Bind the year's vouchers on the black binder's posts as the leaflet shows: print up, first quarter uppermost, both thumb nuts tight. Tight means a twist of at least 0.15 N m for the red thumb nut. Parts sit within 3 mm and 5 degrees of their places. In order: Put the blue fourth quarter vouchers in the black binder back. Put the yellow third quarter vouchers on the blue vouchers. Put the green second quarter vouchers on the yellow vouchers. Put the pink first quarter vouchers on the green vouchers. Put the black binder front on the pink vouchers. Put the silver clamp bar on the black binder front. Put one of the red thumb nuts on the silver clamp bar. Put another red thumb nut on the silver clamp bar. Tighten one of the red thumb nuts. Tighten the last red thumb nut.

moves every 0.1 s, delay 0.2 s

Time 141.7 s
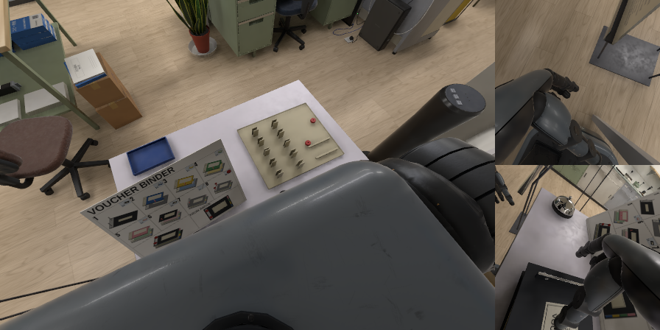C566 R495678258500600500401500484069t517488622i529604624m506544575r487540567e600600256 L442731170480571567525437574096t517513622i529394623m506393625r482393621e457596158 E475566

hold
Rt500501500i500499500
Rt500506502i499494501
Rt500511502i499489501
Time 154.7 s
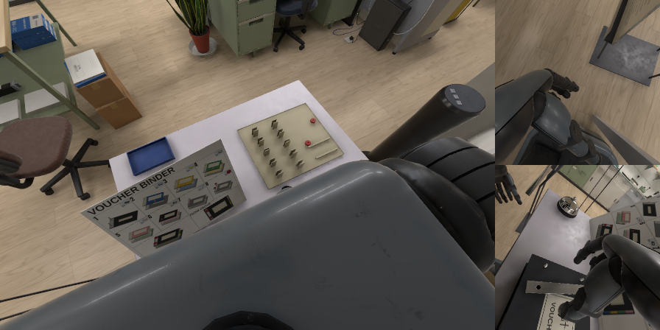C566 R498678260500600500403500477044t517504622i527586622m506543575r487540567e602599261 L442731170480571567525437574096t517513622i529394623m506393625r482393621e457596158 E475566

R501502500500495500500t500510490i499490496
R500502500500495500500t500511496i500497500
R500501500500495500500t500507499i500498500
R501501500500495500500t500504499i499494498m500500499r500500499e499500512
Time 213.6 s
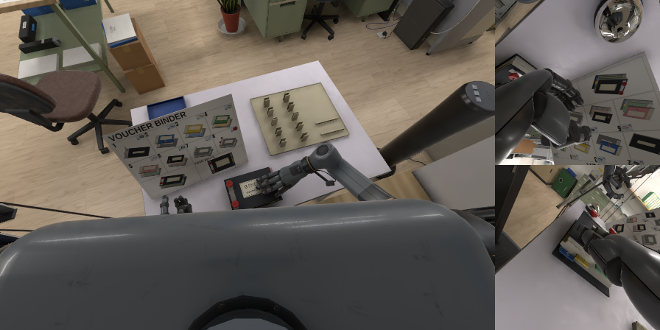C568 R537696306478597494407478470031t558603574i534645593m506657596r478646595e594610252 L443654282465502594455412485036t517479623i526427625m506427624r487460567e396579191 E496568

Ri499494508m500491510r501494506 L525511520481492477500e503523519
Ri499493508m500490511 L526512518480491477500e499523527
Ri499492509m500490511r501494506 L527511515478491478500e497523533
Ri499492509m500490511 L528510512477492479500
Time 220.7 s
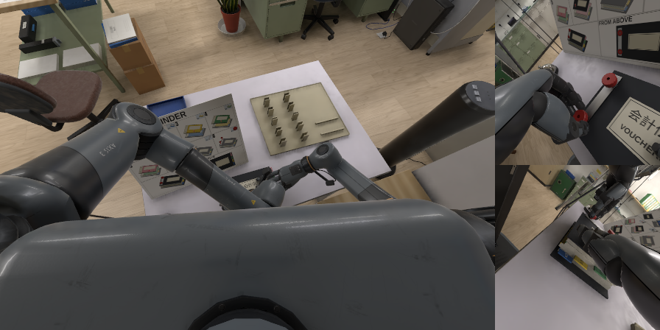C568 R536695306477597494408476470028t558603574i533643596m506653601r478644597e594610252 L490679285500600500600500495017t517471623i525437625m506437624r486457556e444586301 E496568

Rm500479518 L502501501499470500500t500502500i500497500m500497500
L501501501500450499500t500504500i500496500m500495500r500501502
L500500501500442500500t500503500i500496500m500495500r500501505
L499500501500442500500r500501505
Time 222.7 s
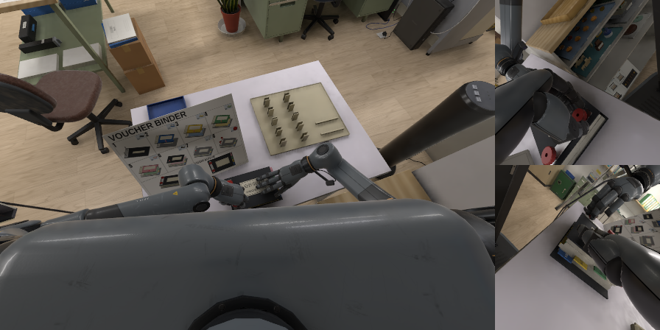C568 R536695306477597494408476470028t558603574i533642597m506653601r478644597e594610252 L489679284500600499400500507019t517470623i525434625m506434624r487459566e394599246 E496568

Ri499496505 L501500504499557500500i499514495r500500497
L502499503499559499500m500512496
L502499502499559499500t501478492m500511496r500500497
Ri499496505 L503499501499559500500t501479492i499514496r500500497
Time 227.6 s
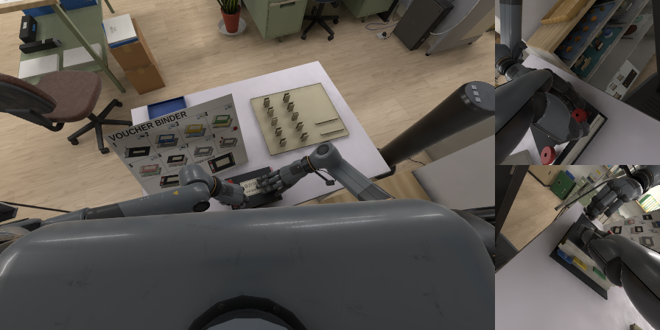C568 R536695306476597494408476470027t558603574i533641598m506652603r478643599e594610252 L489679285500600499400500507023t517472624i525434625m506431625r487459567e394599248 E496568

Ri500499501m500478518r500502495 L501501502500549500500t502482493i499512496m500511496r500500497e514490563
L501500503499558500500t502477491i499513496m500512495
L502500503499559500500t502479492r500500497
Rr500501500 L502499502499559500500t502479492i499513496m500512496r500500497
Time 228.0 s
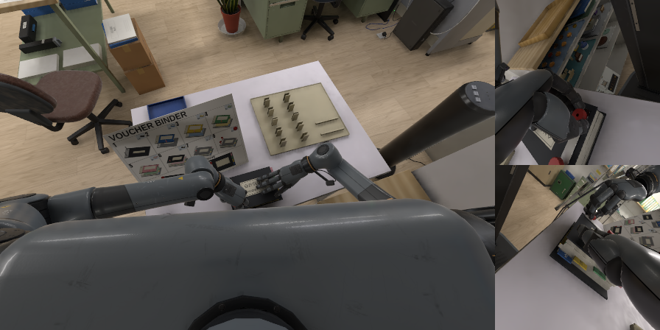C568 R537695306477597494408476470028t558603574i533642597m506653602r478644598e594610252 L489679285500600501411500545016t517467623i525436624m506434624r487459565e397596263 E496568

Rr500500502 L503499501499559500500m500511496
Rm500477519 L503500501499559500500t501480492r500500497
L503500501499559500500t501481493i499511497m500509497
L503500500500560500500t501483494i499510497m500508497r500500497
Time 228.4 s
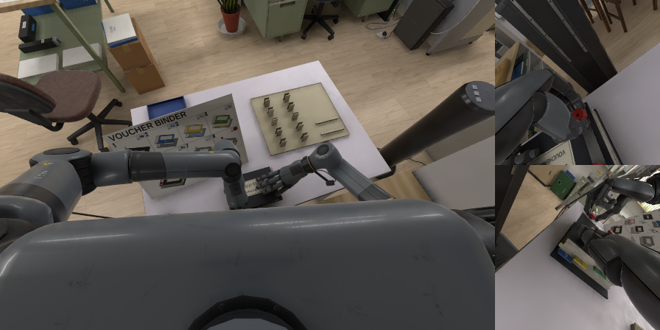C568 R537695306477597494408476470028t558603574i533643596m506653601r478646595e594610252 L490679285500600501479499598015t518467623i525437624m506435624r487459562e413594284 E496568

L502500500500560500500t501484494r500499497
L502500499500559500500t501485495i499509497m500508497
L502500499500559500500t500486495m500507497
L502500499500559500500i499508498r500499499
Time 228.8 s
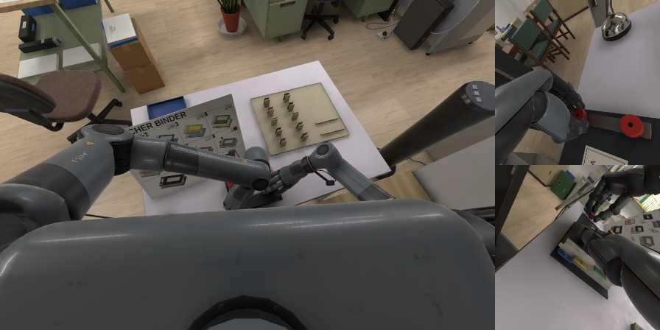C568 R537695306477597494408476470028t558603574i533643596m506653601r478645597e594610252 L490679285501600500563499578015t517467623i525437624m506435624r487459558e431591295 E496568

Ri499497503m500476520 L502500499500552501500
L501500499500530501500t501484495i499509497m500508497
Lr500499500
hold
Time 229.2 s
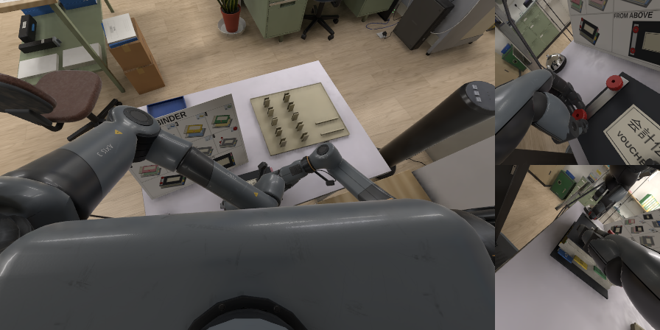C568 R537695306477597494408476470028t558603574i533643596m506653601r478645597e594610252 L491679285500600500600500505015t517468623i525437624m506435624r487458557e443586301 E496568

hold
Ri499497504 Lt501489497i500506499m500505499
Lt500497500i500501500m500501500
Lt500501500i500499500m500499500
Ri499497503 Lt500501500i500499500m500499500
Lt500502499i500498499m500498499
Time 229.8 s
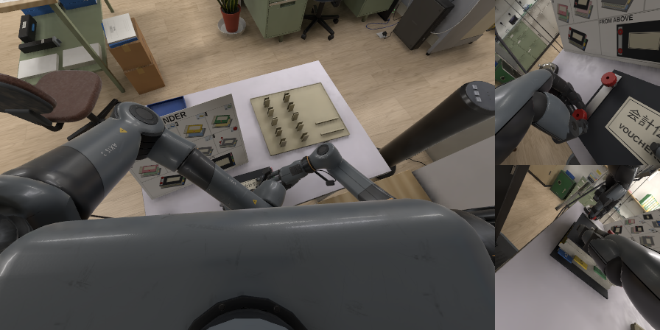C568 R536695306477597494408476470028t558603574i533643596m506653601r478645597e594610252 L491679285500600500600500497017t517468623i525436625m506435625r486457557e445586301 E496568

Lt500502500i500498500m500497500
Lt500504500i500496500m500496500
Rm500476520 Lm500498500
Ri499497504 Lt500502500
Ri499497504 Lt500502500r500502504
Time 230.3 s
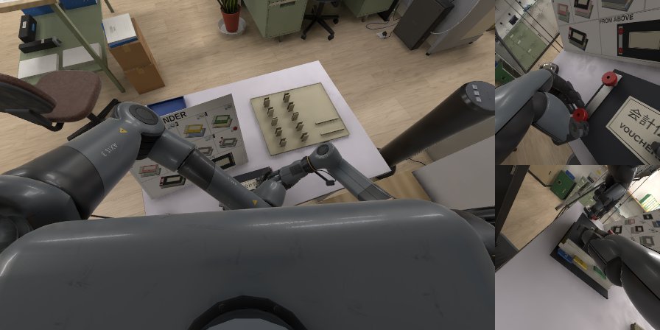C568 R537695306477597494408476470028t558603574i533643596m506653601r478645597e594610252 L491679284500600500600500496023t517471623i525433624m506431624r486457557e445586301 E496568

Lt500502500r500501505
Rm500475520 Lt500503501r500501505
L500500501500493500500r500501505
L500500502500471500500i500499500r500501505
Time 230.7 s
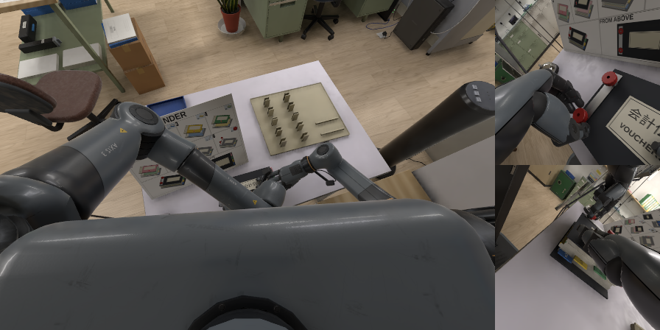C568 R536695306477597494408476470028t558603574i533643596m506653601r478645597e594610252 L491679284500600500600500496027t517474623i526431625m506430624r487458560e445586301 E496568

Ri499497503 L500501502500451500500r500501504
L499501502499443500500
Rm500476519 L498500502499442500500
L498500502500442500500r500500501
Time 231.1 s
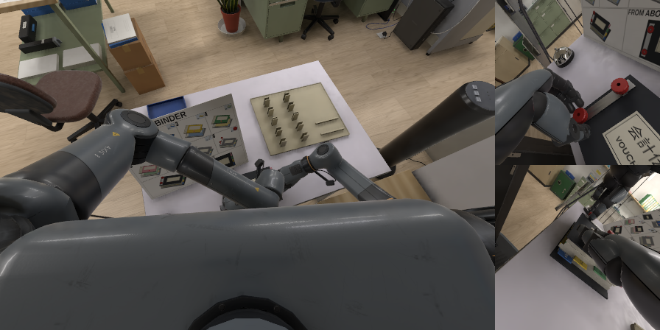C568 R536695306477597494408476470028t558603574i533642597m506653602r478645597e594610252 L491679285500600500593500536030t517476624i526430625m506430624r487459565e439589299 E496568

L499500502500442500500
L499500501500442500500e459504478
L499500501500442500500
L499500501500442500500
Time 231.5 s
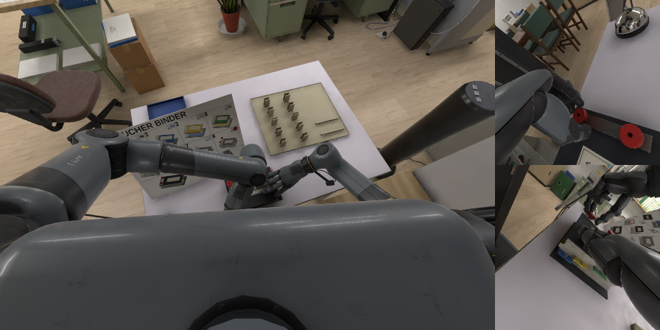C568 R536695306476597494408476470028t558603574i533642597m506653602r478645597e594610252 L490679285500600500530500595030t517476624i526430625m506430624r487460567e424594291 E496568

Ri499498503 L498501500500442500500
Rm500477519 L499501499500442500500
L499500499501443499500t500495500i500504500m500503501
Ri499498502 L499500499501443499500t500494500i500505500m500504501
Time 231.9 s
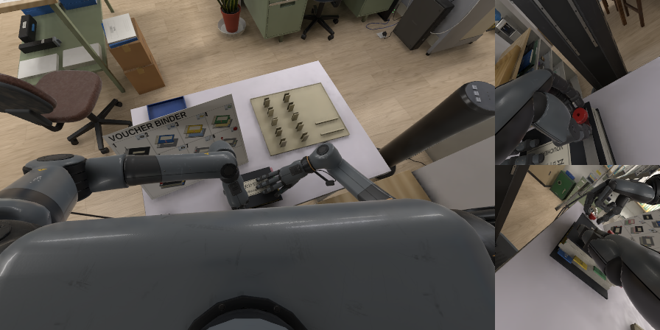C568 R536695306476597494408476470028t558603574i533643597m506653601r478645597e594610252 L489679285499600500445500584030t517476624i526430625m506430624r487459567e406595277 E496568

Ri499497503 L500500499501449499500t500494500m500504500
L501499499501471499500t500499500i500501500m500501500
Ri499498502 Lt500492498i500504499m500505498r500500499
Lt501484494i499508497m500510496r500500497
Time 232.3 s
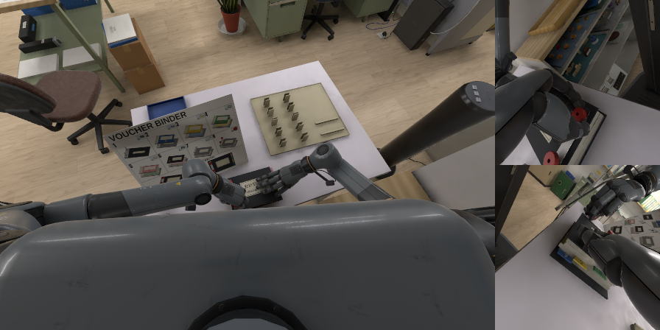C568 R537695306477597494408476470028t558603574i533643597m506653601r478645597e594610252 L489679285500600499401500515022t517471624i525433625m506432625r487459567e394597252 E496568

L501500502501508500500t502476491i499512496m500513494
Ri499498502 L501500502501530500500t502480492r500500497e505493540
L501500503500550500500t502477491i499513496m500514495r500500497
Ri499498502 L502500503499557500500m500514495r500500497
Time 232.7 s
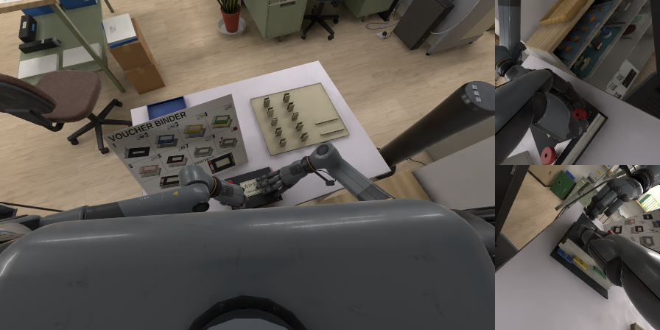C568 R536695306477597494408476470028t558603574i533643596m506653601r478645597e594610252 L489679284500600500401500511015t517466622i525435624m506434624r487459565e393597250 E496568

Rm500477520 L502499503499559500500r500500497e536496555
Ri499498503 L502499502499559500500t502478491i499511497m500513495r500500497
Ri499497503 L503500501499559500500t502479492m500512495
Ri499497503 L503500501499559500500t502481493i499509498m500511496r500499497
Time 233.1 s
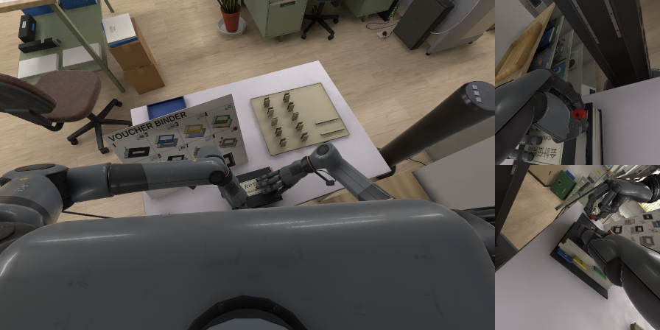C568 R537695306477597494408476470028t558603574i533643596m506653601r478645597e594610251 L489679285500600501439499580015t517466623i525436624m506435624r487459561e403594276 E496568

Ri499497503m500477520 L503500500499560500500t502482493m500510496
Ri499497504 L503500500500560500500t501483494i499508497
Rm500478519 L502500499500559500500t501485495i499508498m500509497r500499499
Ri499497504 L502500499500559500500i499507498m500508497
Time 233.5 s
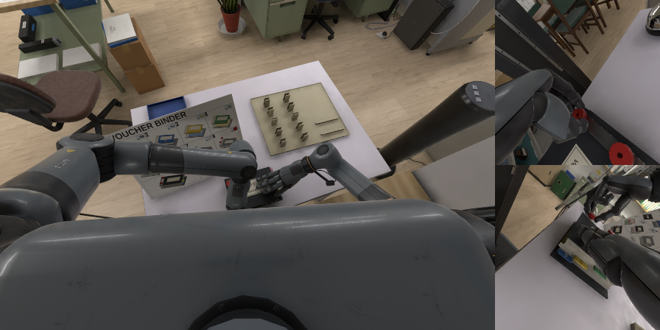C568 R537695306477597494408476470028t558603574i533643596m506653601r478645597e594610251 L490679285501600500523500597015t518467623i525436624m506435624r487459558e423593291 E496568

Ri499497504 L502500499500559500500t500486495r500499499
Ri499497504 L501500499500559501500
L501500499500552501500
L501500499500530500500
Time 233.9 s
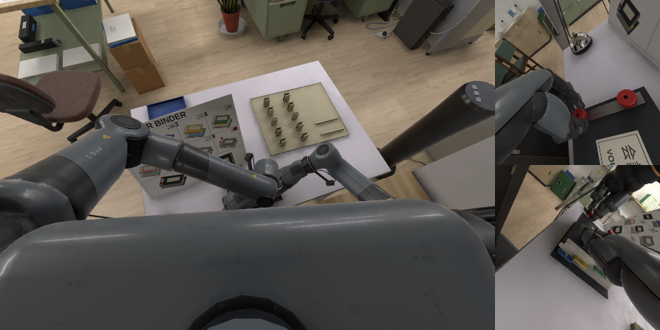C568 R537695306477597494408476470028t558603574i533643596m506654601r478645597e594610252 L490679285501600500590499543015t518467623i525436624m506435624r486458557e438589299 E496568

Ri499496504 L500500500500510500500
Ri499495505 Lt501485495
Ri499496504
Ri499497503m500478518
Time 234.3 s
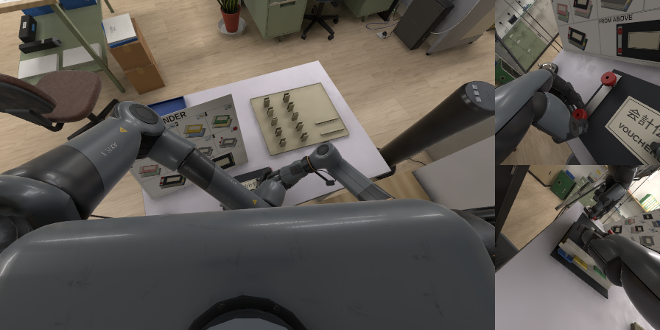C568 R537695306477597494408476470028t558603574i533643597m506653601r478645597e594610252 L491679285500600500600500496015t517467623i525436624m506435624r486457556e445585302 E496568

Ri499497503
Ri499497503m500477518 L500500499
Ri499497503
Ri499497503
Rm500476519
Ri499497504
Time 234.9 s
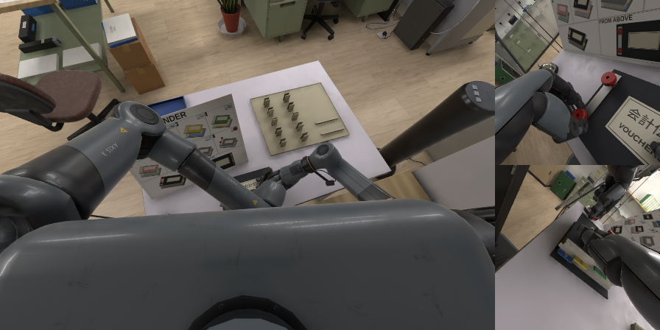C568 R536695306477597494408476470027t558603574i533642597m506653601r478645597e594610252 L491679284500600501600500496016t518467623i525436624m506435624r486457556e445585301 E496568

Ri499496504m500475520 Lt500486495
Lt500494498i500503499m500503499
Ri499497503 Lt500501500i500499500m500499500
Ri499496504 Lt500501500
Ri499496505 Lt500501500i500498500m500498500
Ri499496505m500475520 Lt500502500i500498500m500498500
Ri499496505 Lt500504500i500496500m500496500
Ri499497504m500475521 Lm500498500
hold
Ri499497503m500476520 Lt499503500r500502504
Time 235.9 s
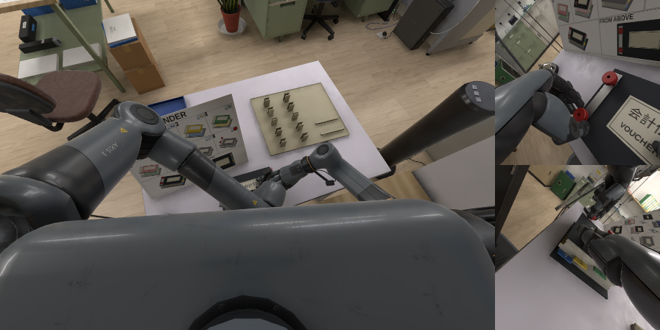C568 R536695306477597494408476470027t558603574i533642597m506652601r478645597e594610252 L491679284500600500600500496024t518472623i525432624m506431625r486457556e445585302 E496568

Ri499498503m500477520 Lr500501505
Ri499498502 Lt499503501r500501505
Lr500501506
Ri499494506m500478519 L500500502500482500500r500501505
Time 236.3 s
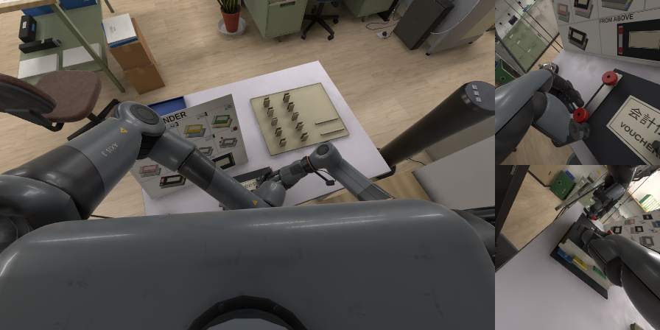C568 R537695306477597494408476470028t558603574i533643597m506653601r478645597e594610252 L491679284500600500600500496028t517475623i526430625m506430625r487459560e445585302 E496568

Ri499498502 L499500502500458500500r500501504
Rm500478519 L499501502500446500500r500500502
Ri499499500 L499501502499443500500e471510489
Ri499499500 L499500502499442500500
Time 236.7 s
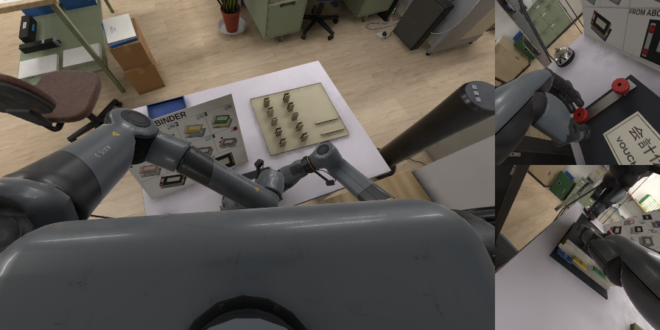C568 R536695306476597494408475470027t558603574i533642598m506652602r478645597e594610252 L490679285500600501593500537030t517476624i526430625m506430625r487460566e441588300 E496568

Ri499499500m500478518 L499500502500442500500
Ri499499500 L498500501500442500500
Ri499499499 L499500501500442500500
Ri499499499 L499500501500442500500
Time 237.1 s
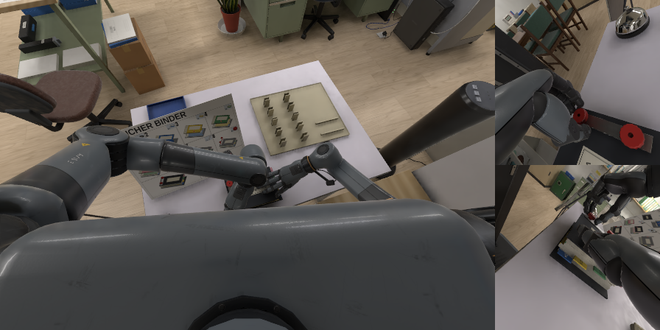C568 R536695306476597494408475470027t558603574i533642598m506653602r478645597e594610252 L490679285500600501531500595030t517476624i526430625m506430625r487460566e427592293 E496568

Ri499499498m500478517 L499500501500442499500
Ri499500497 L499500500500442499500
Ri499500497 L499500499501442500500t500498500i500501500m500501500
Ri499499498 L499500499501443500500t500494500i500504500m500505500
